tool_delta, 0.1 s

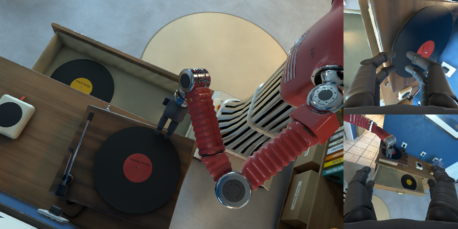R 263 657 783, -48 42 -77, -85 -43 30, 126, tips 18 -74 147, 18 74 147, -18 74 147, -18 -74 147. L 84 997 320, -30 88 -38, -31 -46 -83, 22, tips 18 19 147, 18 -19 146, -18 -19 146, -18 19 147. Camera 1927, 10 93 35, 99 -11 0

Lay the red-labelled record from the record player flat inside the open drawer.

R500500500 L514493506488498524501i500500499m500500499r500500499
